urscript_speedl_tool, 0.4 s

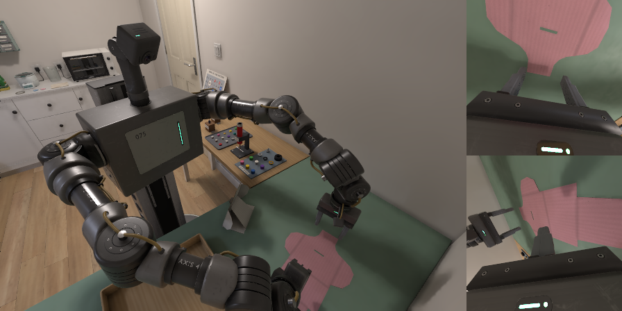R 171 604 258, 52 67 53, -44 74 -50, 0. L 312 626 420, -4 100 0, -74 -2 67, 70. Base. Camera 671, -1 60 80, 100 2 0

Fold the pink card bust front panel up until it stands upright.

speedl(in_tool([0.003, 0.005, 0.005, 0.01, 0.01, 0.07]), a=5) # right
rq_move(255) # right
speedl(in_tool([-0.004, -0.009, 0.001, 0.02, -0.03, 0.00]), a=5) # left
rq_move(93) # left
set_base([0.000, 0.000, 0.000])
